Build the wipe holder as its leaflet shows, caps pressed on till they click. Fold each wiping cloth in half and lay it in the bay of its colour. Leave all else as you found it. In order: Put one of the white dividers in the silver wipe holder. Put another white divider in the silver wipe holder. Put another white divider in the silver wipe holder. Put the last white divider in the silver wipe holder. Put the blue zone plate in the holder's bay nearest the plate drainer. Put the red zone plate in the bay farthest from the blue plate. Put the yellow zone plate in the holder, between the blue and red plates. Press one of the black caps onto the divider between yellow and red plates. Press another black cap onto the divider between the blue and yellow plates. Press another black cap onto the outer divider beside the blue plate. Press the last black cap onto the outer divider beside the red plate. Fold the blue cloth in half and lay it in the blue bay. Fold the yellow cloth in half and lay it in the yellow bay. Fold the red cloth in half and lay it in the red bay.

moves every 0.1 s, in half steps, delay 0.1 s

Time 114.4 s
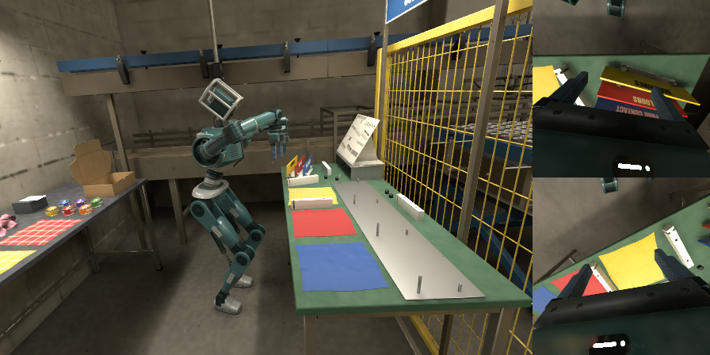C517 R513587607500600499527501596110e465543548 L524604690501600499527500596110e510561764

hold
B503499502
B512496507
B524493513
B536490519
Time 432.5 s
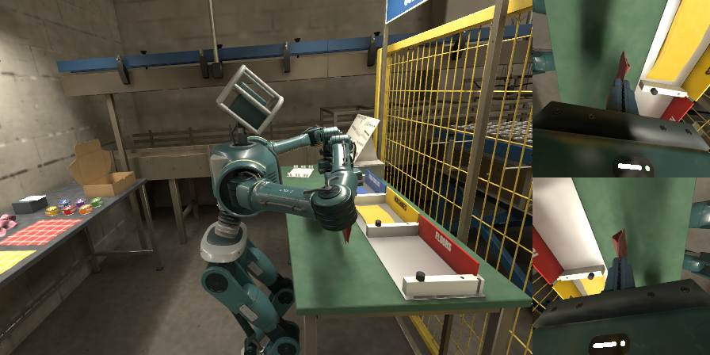C517 R563600458510599500401510503002e535565390 L564600499510599500599490497002e559558576

R521498431499500493500 L521498428499500493500
R526498432499500493500 L526498432499500493500
R533500436500500492500 L534500438499500490500
R544500442500500489500 L545500441499500487500
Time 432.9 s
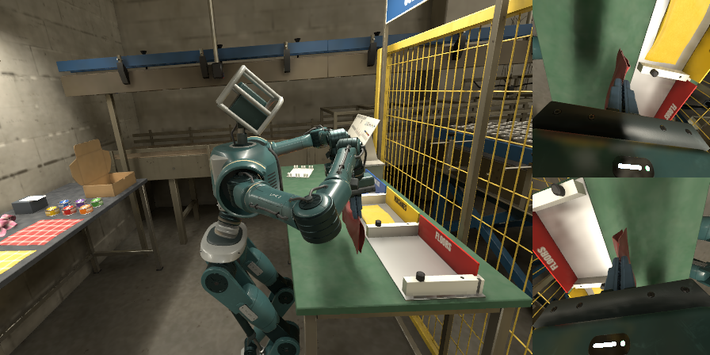C517 R568600443515599500401515503002e524567381 L569599483515599500599485497002e561557560

R554500446499500484500 L552500445499500484500
R558500451500500483500 L558500451499500484500e492488452
R559500455500500483500 L562500455499500484500
R562500460499500484500 L564498459499502482500
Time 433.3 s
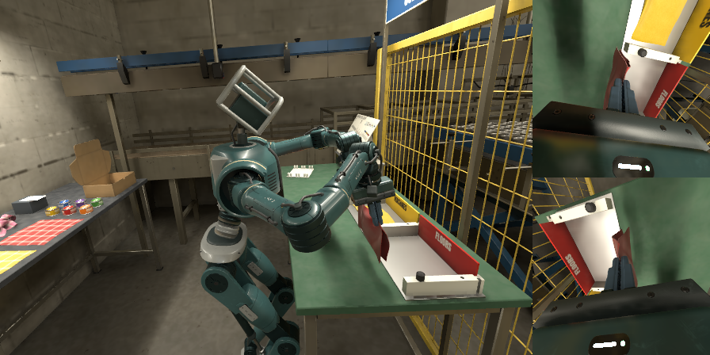C517 R580600431525597500403525502002e518569377 L581599471525597500597475497002e559555548

R567502470499500484500 L569502470499502482500
R572504482500500480500 L574504483499500482500
R576506492499500479500e518504510 L576506492499500482500
R579506497500500480500e521498513 L581506496499500479500
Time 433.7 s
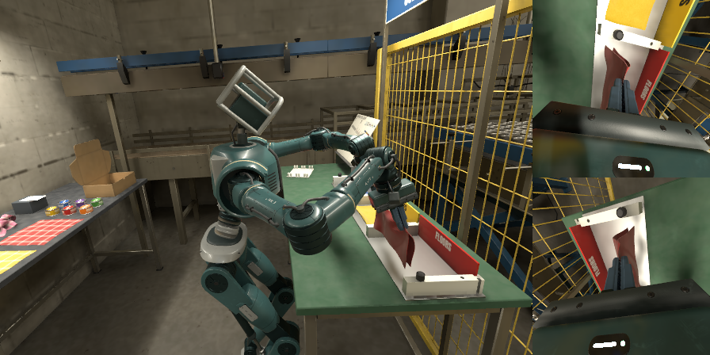C517 R596601424538593499407538502002e519570377 L596600465537593499593463497002e558556540

R579508500500500480500e527504516 L581508499499500479500
R579508500500500480500e524510516 L579510500500500480500
R576514500500500480500 L576514500500500480500
R574520500500500480500 L574522500499502482500
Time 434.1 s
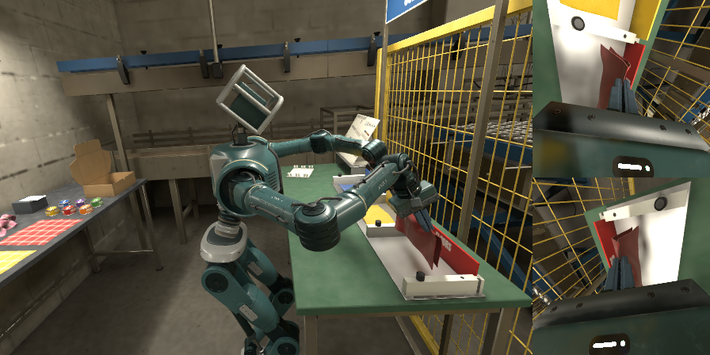C517 R613603424550587499413550502002e524571380 L614602464550586499586450498002e557558536

R561524501500500483500 L562522500497502483500
R545522503500500486500 L545522500500500486500
R527512501 L525514500500500492500
R510506501500500497500 L511506500
